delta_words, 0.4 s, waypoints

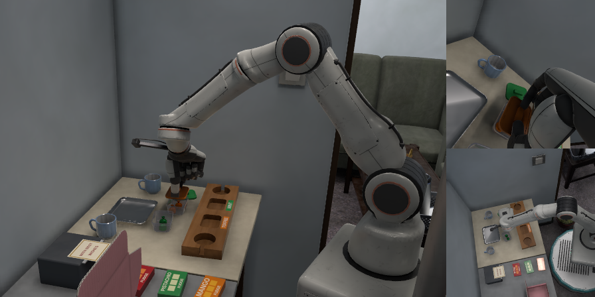R -115 643 1242, 2 100 -1, 12 1 99, 15, tips 24 41 154, 25 91 156, 9 64 89, -14 60 80, -31 59 72. Base. Camera 708, 1 37 93, 100 -4 0

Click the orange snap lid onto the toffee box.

R right 2 down 28 away 1 tipaway 2 tipleft 1 close 15t501507498i501494498m500499500r500500500l501500500 B500500500
